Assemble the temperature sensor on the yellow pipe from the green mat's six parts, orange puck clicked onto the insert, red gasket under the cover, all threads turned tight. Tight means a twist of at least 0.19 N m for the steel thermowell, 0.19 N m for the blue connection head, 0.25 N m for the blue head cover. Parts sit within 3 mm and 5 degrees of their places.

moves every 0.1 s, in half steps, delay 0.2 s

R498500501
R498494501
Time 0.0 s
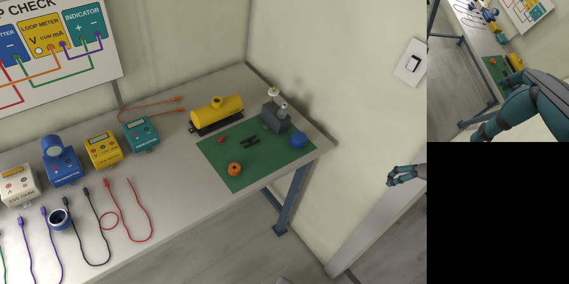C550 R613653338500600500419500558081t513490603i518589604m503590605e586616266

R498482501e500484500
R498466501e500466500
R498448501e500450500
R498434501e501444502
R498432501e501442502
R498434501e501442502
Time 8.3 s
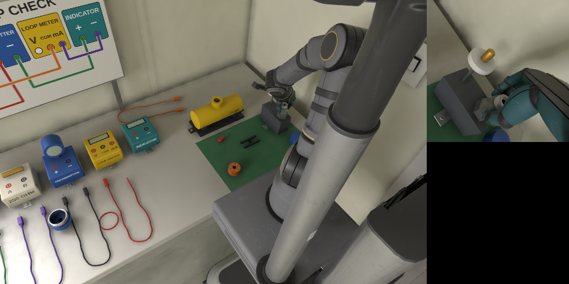C550 R564697450500600500570500571024t513521604i518557605m504558605e567591382

Ri500495500m500495500
Rt500502500i500499500m500499500
Rt500507499i500497499m500499499
Rt500511498i500495499m500498499
R500498500t500508498i500496499
R500488500t501508498i500495499m500497499
R501472502e499490481
R500448503t501510498i499493498m500495499
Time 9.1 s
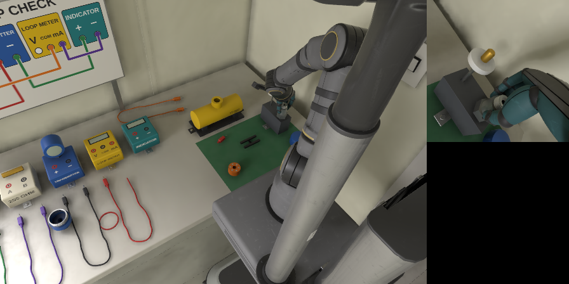C550 R564696450500600500570500571021t513521604i518554605m503555605e567590381

R501424502t501511497i499492497m500495498
R500402500t501512497i499491497
R500390500t501513497
R498398501
R498416501
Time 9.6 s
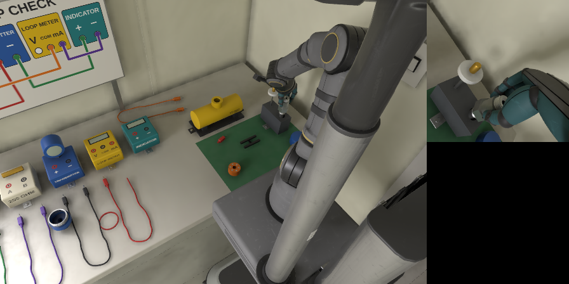C550 R564685450500600500570500571020t513521604i518554605m503554605e563585371

R497446502
hold
hold
hold
hold
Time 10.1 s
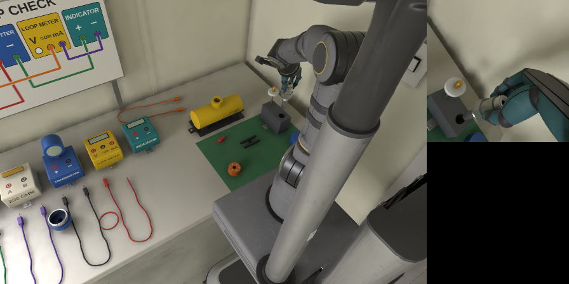C550 R564672450499600500570500571020t513521605i517554605m503554605e558583364

hold
hold
R501498502
hold
hold
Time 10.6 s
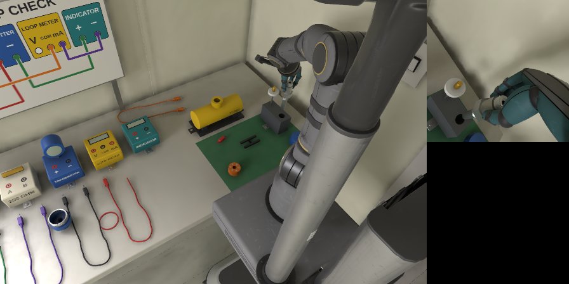C550 R564671450500600500570500571020t513521605i517554605m503554605e558583364

R498482501499494498500
R494464502500484497500
R476448505499472498500
R454446508499462498500
R425456512499456498500
R400470518499454498500
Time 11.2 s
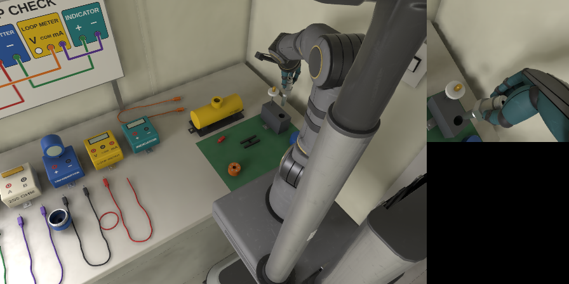C550 R561665451501600499561500579020t513521605i517554605m503554605e554582359

R386480520500452500500
R377486521500452500500
R376488520500450500500
R376488520499450498500
R376488520499450498500
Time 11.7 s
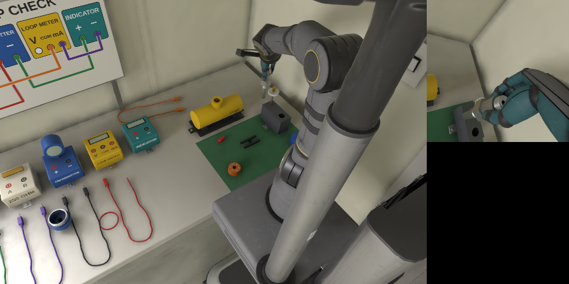C550 R540661454502600499533500594020t513521605i517554605m503554605e553582360

R376488520500452500500e526514557
R376490520500452500500e526518565
R381494519500452500500
R398508516500452500500
R420526513500454500500
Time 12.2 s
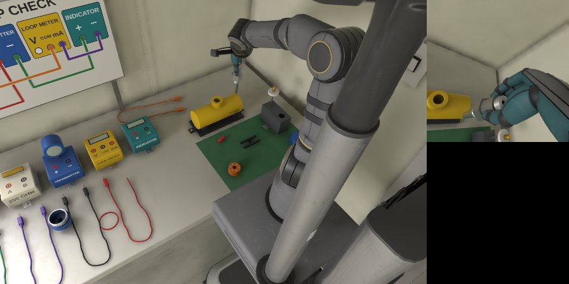C550 R516659459503600500500500600020t513521605i517554605m503554605e558585371

R450538509500462500500
R472542505500470500500
R487536502501478502500
R496526501501486502500
R500516500
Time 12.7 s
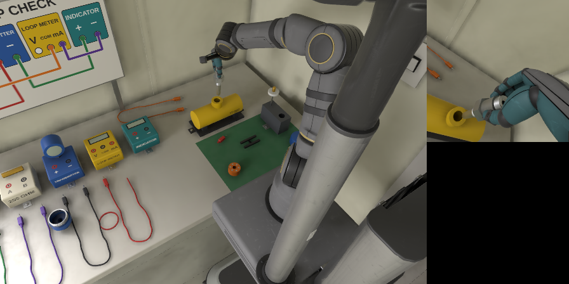C550 R505667461504600500474501597020t513521605i517554605m503554605e560589381

R500506500500496500500
hold
hold
hold
R500512500
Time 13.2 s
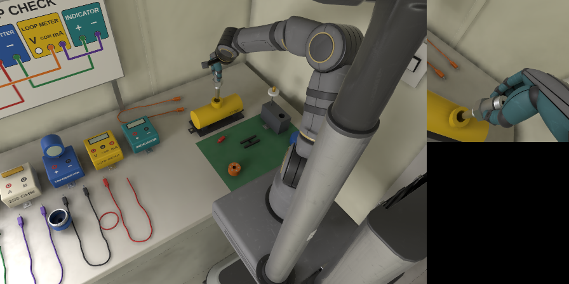C550 R505668460503600501471500596020t513521605i517554605m503554605e560589382

R498526501
R498544501499500498500
R498556501
R500562500
R500564500e490516527
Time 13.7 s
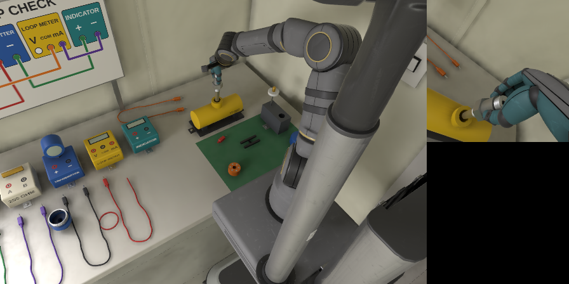C550 R504674461504600500471501596020t513521605i517554605m503554605e559591384

R500554500e491516526
R500542500e494512519
R500528500e495508513
R502518499t500513496m501497499e496506508
R502510499501500504500
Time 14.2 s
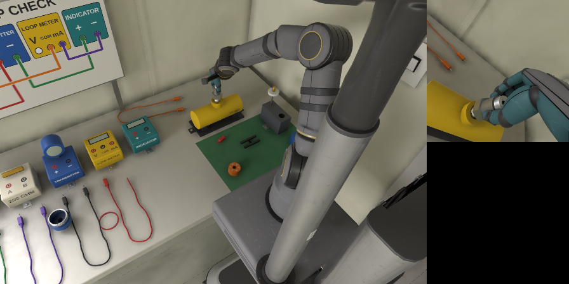C550 R504684461504600500471501596020t513521605i517554605m503554605e558594389

R504504499499504508500
R504500502500522510500
R504500502499548506500
R502500503500584503500
R502500503500612500500e443520523
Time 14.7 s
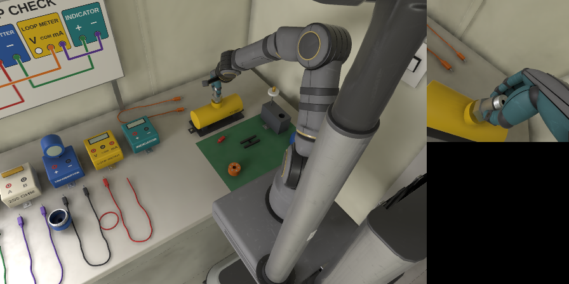C550 R505686460500600500485500599020t512522604i518554605m504555605e556593389

R503500505500632500500
R502500503502642499500
R504500502502644499500
R504498502499646498500
R504500499499646498500t503514497i500493498e431590554
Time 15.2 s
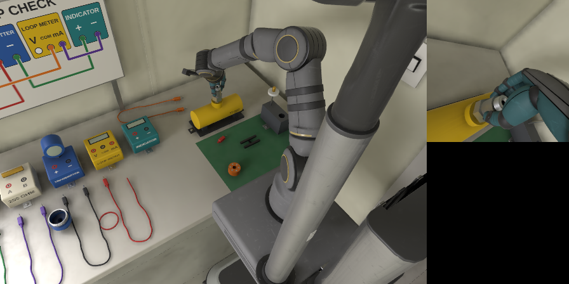C550 R505686461499600500561500580020t511521604i518553605m504554605e544600395

R504500499499642498500
R503500498499622498500
R503500498499598498500
R503500498499562498500t504514497
hold
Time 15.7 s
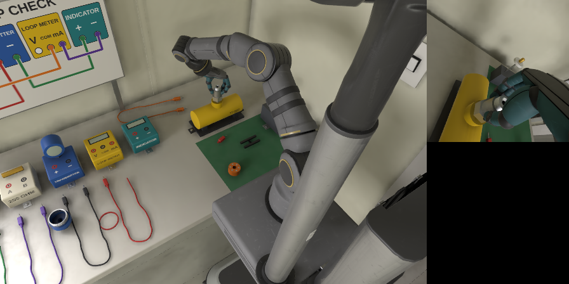C550 R505686461500600500600500502020t511521604i518553605m504555605e532616404

R502498499500512500500
hold
hold
hold
R500500500t502507499i499496499m500498500
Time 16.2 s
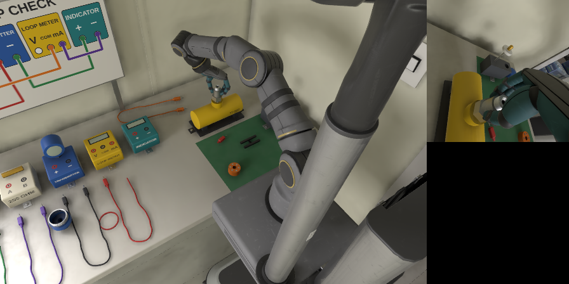C550 R506686461500600500599500488022t512519605i518554605m504555605e530620405

Rt500499500i500499500m500499500
Ri500501500m500501500
Rt500499500i500502500m500502500
Rt500498500i500502500m500503500
Rt500497500i500503500m500503500
Rt501492500i500510500m500508500
R503500500t501492500i500512500m500510500
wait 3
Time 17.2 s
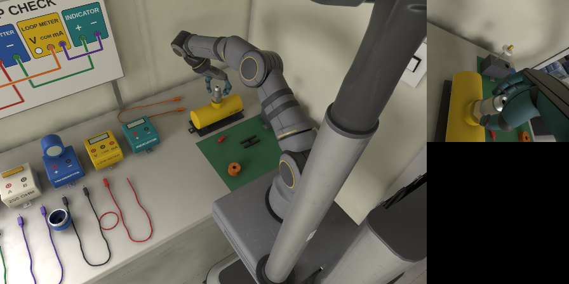C550 R505686461500600500599500488042t512511605i518566605m504566606e530620405

Ri499501500
R500502500500492500500
R500508500500476500500
R500514500500460500500
R500518500500452500500
R500516500500446500500e525464490
